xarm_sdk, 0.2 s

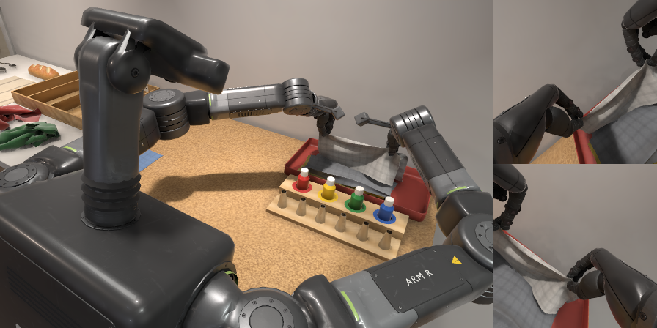R 765 -231 915, 34 4 -94, 93 13 34, 0, tips 15 37 125, 24 51 126, 7 51 126, -10 43 56, -22 42 51. L 765 -46 915, 34 -5 -94, -93 13 -35, 0, tips 15 -33 125, 23 -47 124, 7 -45 124, -10 -43 56, -22 -42 51. Base. Camera -103 -303 1380, 71 43 -56, 53 -85 3
right.set_servo_cartesian([764.8, -231.2, 914.9, 160.0, 0.3, 97.8])
right.set_gripper_position(0)
right.move_thumb(15.4, 36.9, 124.7)
right.move_index(24.0, 51.4, 125.6)
right.move_middle(7.2, 51.4, 126.2)
right.move_ring(-9.8, 43.2, 55.8)
right.move_little(-21.7, 41.6, 50.8)
left.set_servo_cartesian([764.7, -45.6, 915.0, -159.6, 0.0, -98.2])
left.set_gripper_position(0)
left.move_thumb(14.8, -33.1, 125.0)
left.move_index(22.6, -46.6, 124.5)
left.move_middle(7.2, -45.1, 124.4)
left.move_ring(-10.0, -43.4, 55.8)
left.move_little(-21.8, -41.6, 50.9)
base.move(0.0, 0.0, 0.0)

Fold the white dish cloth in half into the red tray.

right.set_servo_cartesian([770.1, -238.2, 915.3, 159.9, 0.2, 97.9])
right.move_thumb(17.2, 56.3, 117.5)
right.move_index(21.1, 42.4, 122.3)
right.move_middle(5.6, 41.7, 121.2)
right.move_ring(-9.9, 43.5, 55.6)
right.move_little(-21.0, 40.7, 51.5)
left.set_servo_cartesian([765.2, -52.3, 914.6, -159.5, 0.1, -98.3])
left.move_thumb(16.8, -53.2, 118.0)
left.move_index(20.4, -38.7, 121.2)
left.move_middle(4.9, -37.8, 120.3)
left.move_ring(-10.1, -43.6, 55.5)
left.move_little(-21.2, -40.7, 51.7)
base.move(0.0, 0.2, 0.0)
